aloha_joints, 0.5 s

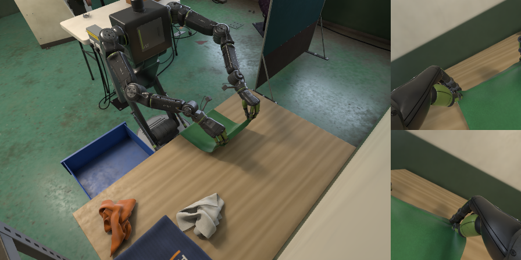R joints 58 13 -52 52 25 -33 42, 749 -94 932, 36 25 -90, 93 0 37, 0, tips 10 41 124, 22 50 125, 4 57 125, -12 47 122, -27 49 109. L joints 79 19 -105 53 31 -21 87, 747 103 932, 36 -25 -90, -93 0 -38, 0, tips 16 -38 126, 20 -54 127, 4 -52 126, -13 -46 122, -27 -49 109. Torso joints 474. Base. Camera 1215 -667 1849, -50 42 -76, 68 73 -5
[1.385, 0.335, -1.834, 0.926, 0.532, -0.369, 1.516, 0.00, 0.016, -0.038, 0.126, 0.020, -0.054, 0.127, 0.004, -0.052, 0.126, -0.013, -0.046, 0.122, -0.027, -0.049, 0.109, 1.010, 0.235, -0.903, 0.905, 0.439, -0.575, 0.731, 0.00, 0.010, 0.041, 0.124, 0.022, 0.050, 0.125, 0.004, 0.057, 0.125, -0.012, 0.047, 0.122, -0.027, 0.049, 0.109, 0.474, 0.000, 0.000, 0.000]

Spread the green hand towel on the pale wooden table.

[1.304, 0.376, -1.751, 1.001, 0.371, -0.416, 1.584, 0.00, 0.017, -0.059, 0.118, 0.019, -0.038, 0.121, 0.004, -0.046, 0.123, -0.013, -0.046, 0.122, -0.028, -0.049, 0.109, 0.934, 0.258, -0.888, 0.980, 0.356, -0.580, 0.783, 0.00, 0.016, 0.057, 0.118, 0.020, 0.038, 0.121, 0.004, 0.054, 0.124, -0.012, 0.048, 0.122, -0.027, 0.049, 0.109, 0.474, 0.000, 0.000, 0.000]
